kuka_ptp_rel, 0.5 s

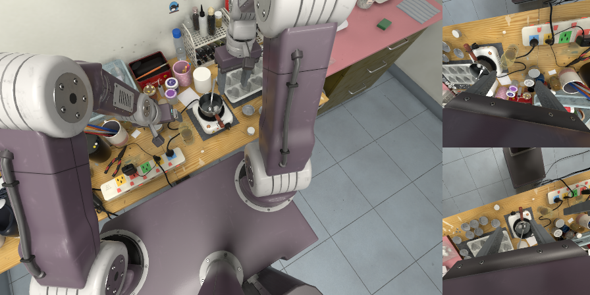R joints 20 17 118 5 46 -19, 364 -278 347, 1 6 -100, 7 100 6, 66. L joints -34 37 121 -1 0 15, 417 -50 245, 32 -22 -92, 35 93 -9, 93. Torso joints 779. Camera -7 -30 916, 34 -19 -92, -49 -87 0

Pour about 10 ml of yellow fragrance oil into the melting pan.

R: PTP_REL {A1 -3.05, A2 8.95, A3 1.46, A4 4.58, A5 -9.90, A6 2.50}
R: GRIP(52.1)
L: PTP_REL {A1 -3.47, A2 3.78, A3 15.17, A4 1.40, A5 -33.64, A6 -10.79}
L: GRIP(87.0)
